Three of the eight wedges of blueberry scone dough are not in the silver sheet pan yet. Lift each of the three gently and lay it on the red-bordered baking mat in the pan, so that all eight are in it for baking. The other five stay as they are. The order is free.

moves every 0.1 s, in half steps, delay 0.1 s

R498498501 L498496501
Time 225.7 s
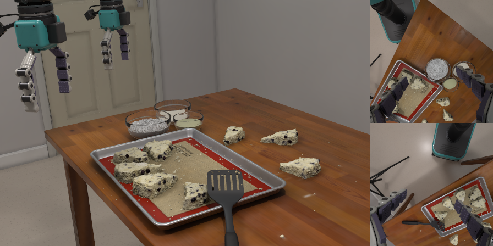C519 R427566474500600500524500597116e331465496 L442576593500600500524500597116e350464589

R498502501 L498502499
R498512501e504516499 L498512499e504516501
R498528499e504534499 L498528499e504534499
R498546499e504550499 L498546501e504550499
R498558499e508556498 L498558501e508556500
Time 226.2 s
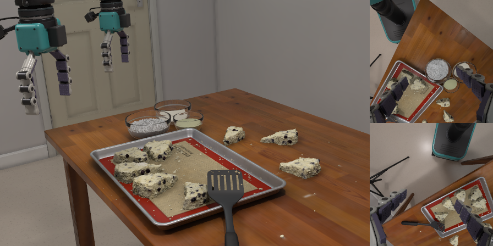C519 R427569474500600500524500597116e331469496 L442579593500600500524500597116e350469589

R498560501e508556498 L498560501e511556501
R498556501e506554498 L498556501e508554500
R498550501e504554499 L498550501e504552501
R498550501e504554499 L498550499e504552501
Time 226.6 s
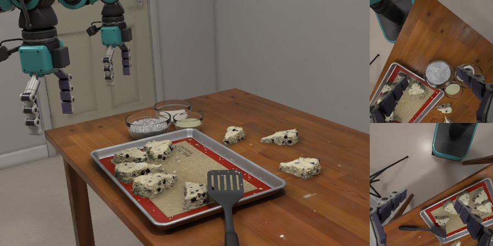C519 R427579474500600500524500597116e331479496 L442589593500600500524500597116e351478589

R498548499e504554499 L498548499e502552499
R498548499e504554499 L498546499e502552499
R498546499e502554499 L498546501e502554499
R498546501e502554499 L498546501e500554500
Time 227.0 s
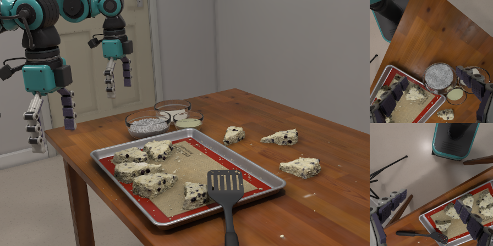C519 R427588474500600500524500597116e331487496 L442598593500600500524500597116e351487589

R498538501e498552501 L498538501e498552499
R498524501e498538501 L498522501e496536499
hold
hold
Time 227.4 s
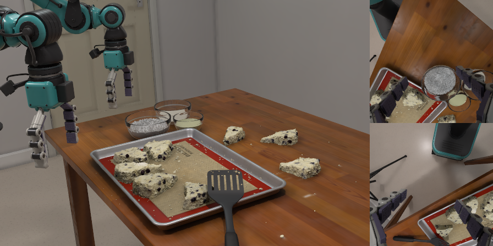C519 R427595474500600500524500597116e331494496 L442604593500600500524500597116e350493589

hold
hold
hold
hold
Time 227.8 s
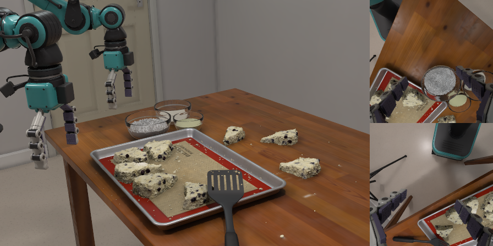C519 R427595474500600500524500597116e331494496 L442604594500600500524500597116e350493589

L519498495499498496471
L544498487498496492500
L576496481496494487500
L597496476497492482500
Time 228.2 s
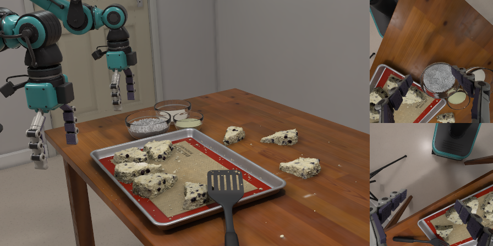C519 R427595474500600500524500597116e331494496 L448605592503600499522500597087e353494589

L613496474496490478500
L625496473495490476500
L631496471495490476500
L633494470495490476500
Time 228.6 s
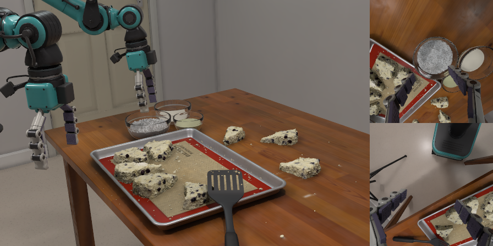C519 R427595474500600500524500597116e331494496 L469604588515599497517500599087e364498588

L632494469497488474500
L632494469497488474500
L632494469497488474500
L633494470497490474500
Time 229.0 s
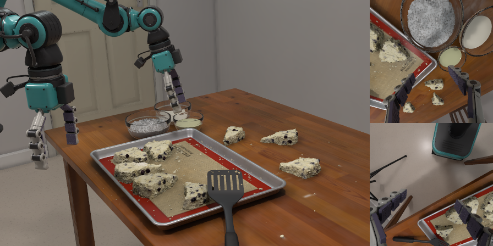C519 R427595474500600500524500597116e330494496 L492604582528596497510500600087e375504587

L631494471499490473500
L631492471499488473500
L631492471499488473500
L632492469499488473500
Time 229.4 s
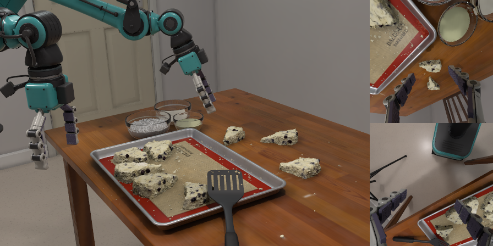C519 R427595474500600500524500597116e330494496 L514604577541591499503500600087e387513585

L633494470501490473500
L633496470501490473500
L631508471501488473500
L625520473501488473500
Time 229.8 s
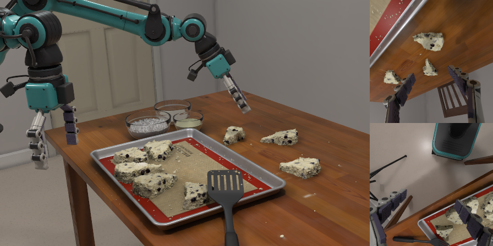C519 R427595474500600500524500597116e330494496 L537604573554584502497500600087e399527581

L609536475501490475500
L590546481502492477500
R498496501 L566544485501494483500
L547536489501496487500
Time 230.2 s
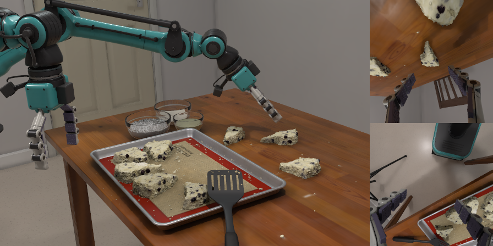C519 R427595474500600500524500597116e330494496 L554611569563577505492500600087e408544578

L526520495
hold
L500500500
hold
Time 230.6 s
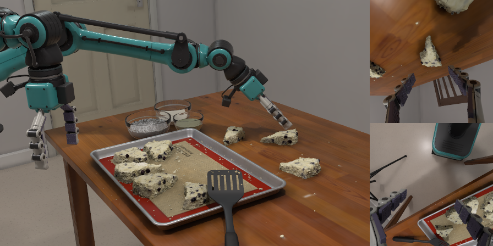C519 R427595474500600500524500597116e330494496 L557614568565576506491500600087e410549578

hold
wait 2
L498492501
hold
hold
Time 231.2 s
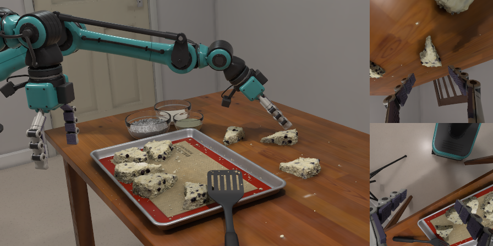C519 R427595474500600500524500597116e330494496 L557614568565575506491500600087e410549578

hold
hold
L500512500
L502530501
L507550504
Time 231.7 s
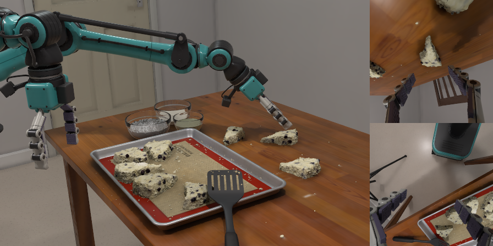C519 R427595474500600500524500597116e330494496 L557615568565575506491500600087e411549578

L510556506
L509552504
L507540502500498500500
L502524501
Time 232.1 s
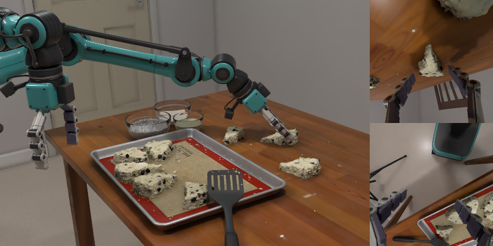C519 R427595474500600500524500597116e330494496 L560626569565575506491500600087e413558578

hold
hold
hold
L498496499500500500460
L498496499500500500460
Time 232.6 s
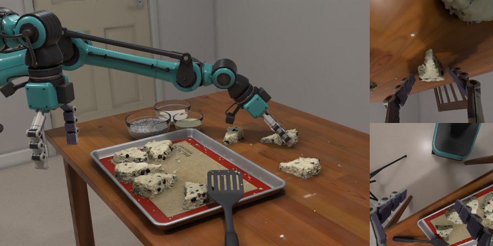C519 R427595474500600500524500597116e330494496 L560627569565575507490500599087e413560578

L498496499500500500460
hold
L498496501500500500460
hold
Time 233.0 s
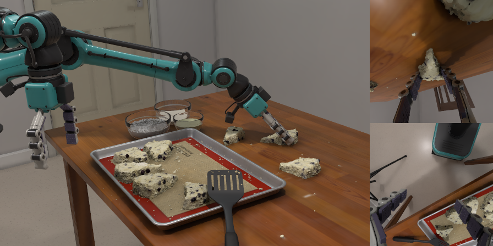C519 R427595474500600500524500597116e330494496 L559627569565575507490500599048e413559578

hold
hold
L500498500
L498480501
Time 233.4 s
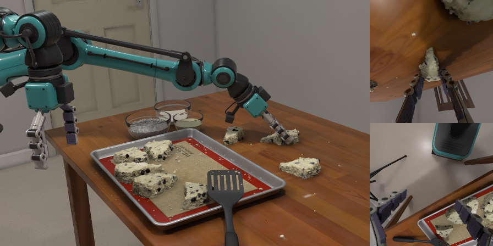C519 R427595474500600500524500597116e330494496 L560626569565575507490500599036e413559578

L498458501
L487426498500490500500
L471406492500478500497
L435416475500466500496
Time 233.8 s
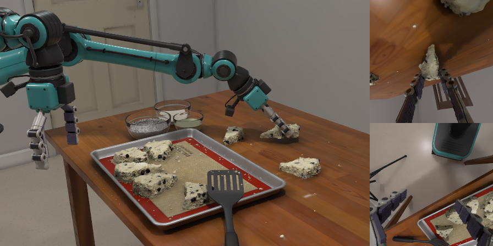C519 R427595474500600500524500597116e330494496 L558617569565576510485500599034e412553577

L402440463501458498490
L377468454501454498504
L365484451502454499508
L361494450500454500500
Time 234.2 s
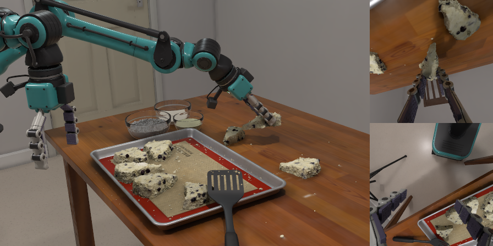C519 R427595474500600500524500597116e330494496 L540610562561575525462500592030e402534570

L361498450501454502500
L361498450501452502500
L363500450501452502500
L365508451501452502500
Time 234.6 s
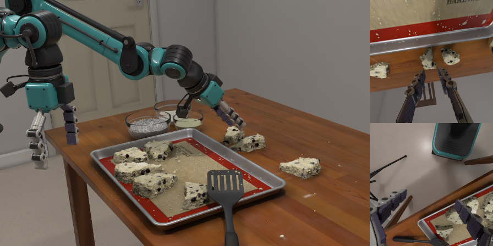C519 R427595474500600500524500597116e330494496 L517610553552575540439501579034e392524563

L372522453501454502500
L400548464501458502500
L433570477501464502500
L466574491501476502500
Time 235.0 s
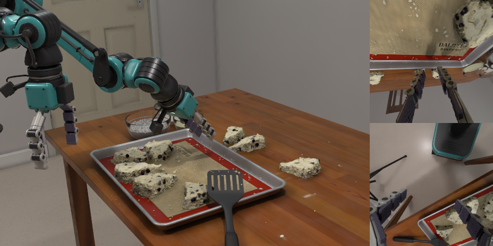C519 R427595474500600500524500597116e330494496 L499617547541575552421501562034e389524557

L485562498
L494536500
L496516499
hold
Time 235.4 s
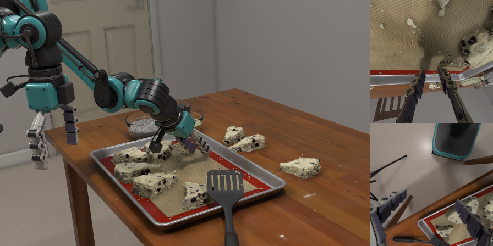C519 R427595474500600500524500597116e330494496 L498625546538575554418500557034e392528554

hold
hold
hold
hold
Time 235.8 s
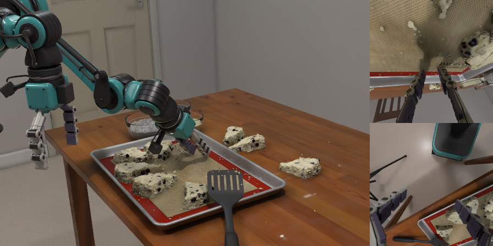C519 R427595474500600500524500597116e330494496 L498625546538575554418500557034e392529554

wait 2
L498496501500498500540
L498496501500498500540
L500496500500500500540
L501496502500500500534
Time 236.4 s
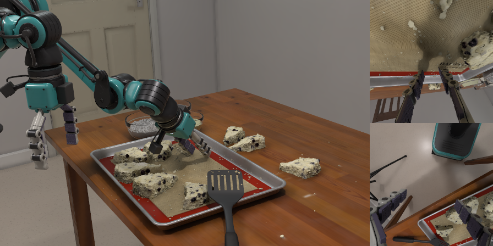C519 R427595474500600500524500597116e330494496 L498625546537575554418500557062e392529554

hold
hold
L498498501
hold
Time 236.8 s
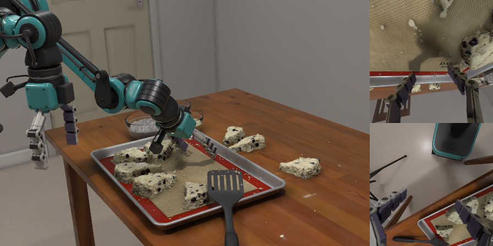C519 R427595474500600500524500597116e330494496 L498625546537575554418500557084e392529554

hold
hold
hold
hold
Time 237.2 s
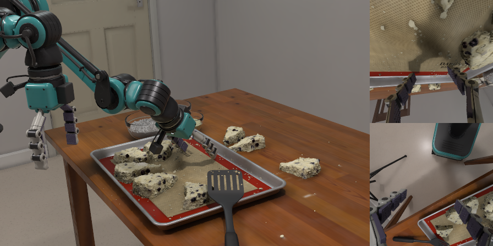C519 R427595474500600500524500597116e330494496 L498625546537575554418500557084e392529554

hold
hold
hold
hold
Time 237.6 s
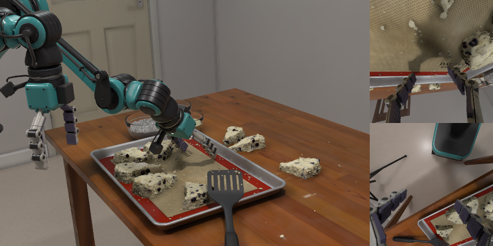C519 R427595474500600500524500597116e330494496 L498625546537575554418500557084e392529554

hold
hold
L498492501
L498474501
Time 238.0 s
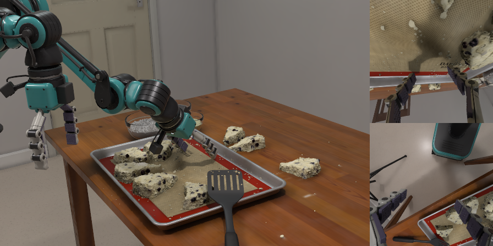C519 R427595474500600500524500597116e330494496 L498625546537575554418500557084e392529554

L501450504498500501500
L511426516491498505500
L524416533482496511500
L549432561473492516500
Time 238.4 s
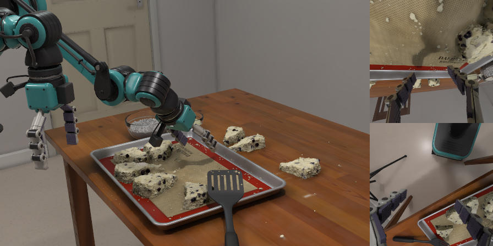C519 R427595473500600500524500597116e330494496 L499617547536577553417500556084e390524557

L570458584468490519500
L585482601466490520500
L588496604466490520500
L580502598468492518500
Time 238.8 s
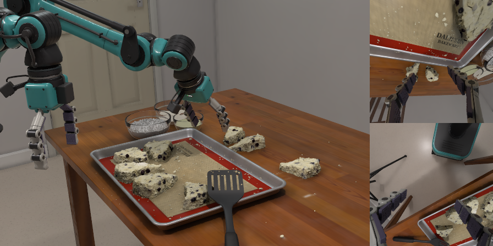C519 R427595474500600500524500597116e330494496 L510611560523589539414500552084e398530568

L570506586469492515500
L555510570476494511500
L542512553485496506500
L523510531
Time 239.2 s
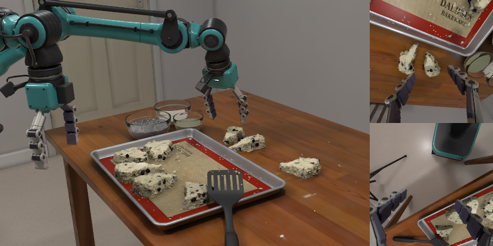C519 R427595474500600500524500597116e330494496 L522612574513596525412499547084e409546576

hold
L501498502499500498500
hold
hold
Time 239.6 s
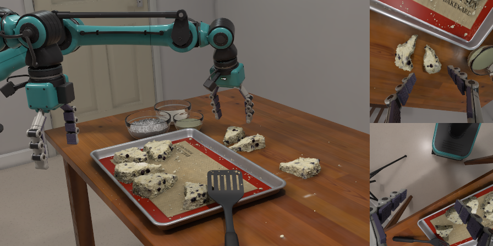C519 R427595474500600500524500597116e330494496 L524613577512597523412500547084e410548577

hold
hold
hold
hold
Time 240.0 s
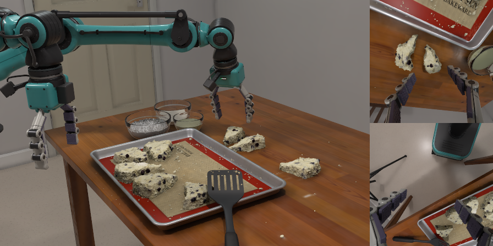C519 R427595474500600500524500597116e330494496 L524613577512597523412500547084e410548577

hold
hold
hold
hold
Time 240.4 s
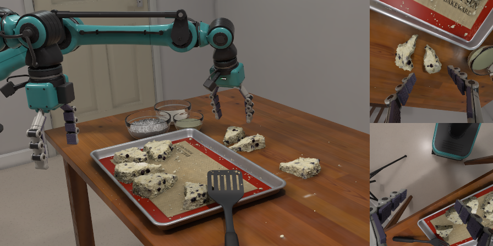C519 R427595474500600500524500597116e330494496 L524613577512597523412500547084e410548577

hold
hold
hold
hold
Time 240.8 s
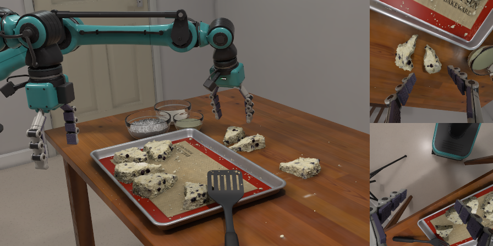C519 R427595474500600500524500597116e330494496 L524613577512597523412500547084e410548577

hold
hold
hold
hold
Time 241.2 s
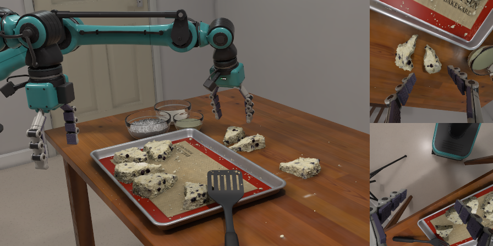C519 R427595474500600500524500597116e330494496 L525613577512597523412500547084e410548577

hold
hold
hold
hold
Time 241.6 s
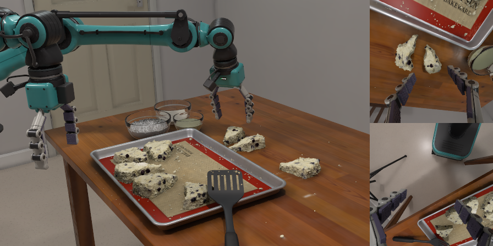C519 R427595474500600500524500597116e330494496 L524613577512597523412500547084e410548577

hold
hold
hold
L498500501
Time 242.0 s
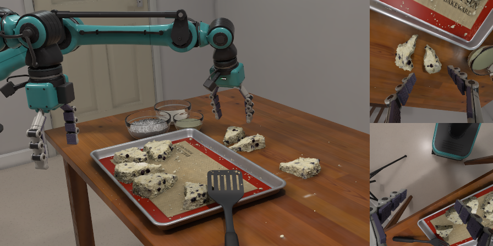C519 R427595474500600500524500597116e330494496 L524613577512597523412500547084e410548577

L496514501
L495532504
L495550505
L495558505
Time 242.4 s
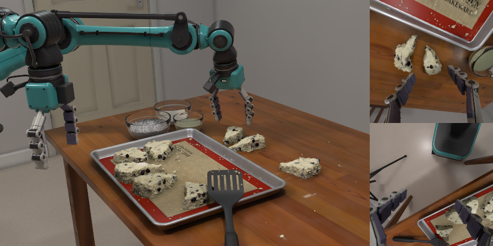C519 R427595474500600500524500597116e330494496 L524617577513597523412500547084e410548577

L495554505
L495544504
L495524504
L496510501
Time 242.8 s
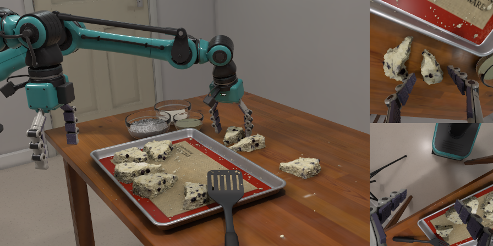C519 R427595474500600500524500597116e330494496 L524626578513596523412500547084e410549577

hold
hold
hold
hold
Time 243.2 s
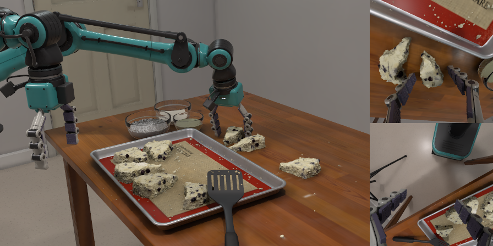C519 R427595474500600500524500597116e330494496 L524627578513597523412500547084e410549577

hold
hold
hold
hold
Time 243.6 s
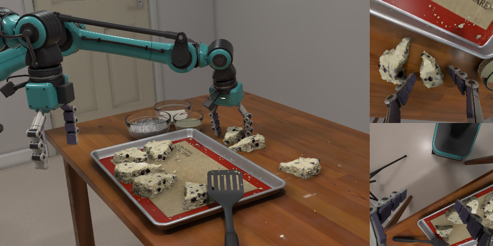C519 R427595474500600500524500597116e330494496 L524627578512597523412500547084e411549577

hold
hold
hold
hold
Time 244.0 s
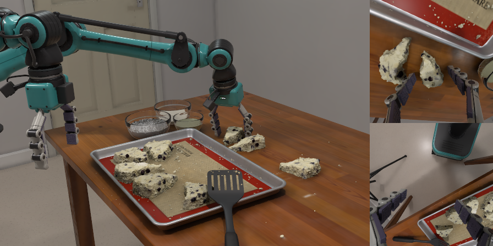C519 R427595474500600500524500597116e330494496 L524627578512597523412500547084e411549577

hold
hold
hold
hold
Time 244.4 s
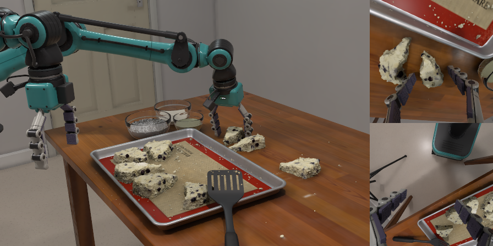C519 R427595474500600500524500597116e330494496 L524627578512597523412500547084e411549577

hold
L498496501500500500460
L498496501500500500460
L498496501500500500460
